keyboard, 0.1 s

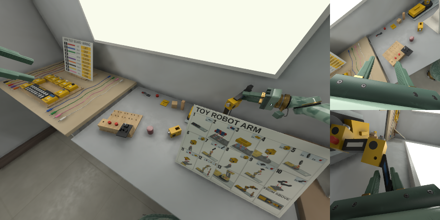R 408 352 445, -78 23 59, -41 -89 -19, 27. L -409 148 315, 42 72 56, 35 44 -83, 54. Base. Head 2 46. Camera 569, 0 72 70, 100 0 0

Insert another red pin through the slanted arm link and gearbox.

-
